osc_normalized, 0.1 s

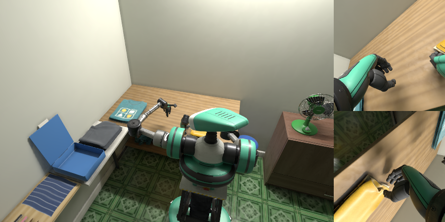R 512 200 51, 56 -52 -65, 21 84 -50, 26, tips 15 26 124, 21 67 125, 4 68 125, -12 68 121, -27 70 110. L 531 398 149, 0 0 -100, -100 -1 0, 28, tips 15 -25 124, 21 -68 125, 4 -68 125, -12 -69 122, -28 -71 109. Base. Camera -763 -4 1238, 75 24 -61, 28 -96 -3

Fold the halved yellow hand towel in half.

[-0.005, 0.004, 0.037, 0.024, -0.013, 0.000, 0.46, 0.000, 0.000, 0.000, 0.000, 0.000, 0.000, 0.000, 0.000, 0.000, 0.000, 0.000, 0.000, 0.000, 0.000, 0.000, 0.000, 0.000, 0.000, 0.000, 0.000, 0.000, 0.41, 0.000, 0.000, 0.000, 0.000, 0.000, 0.000, 0.000, 0.000, 0.000, 0.000, 0.000, 0.000, 0.000, 0.000, 0.000, 0.002, 0.000, 0.000]
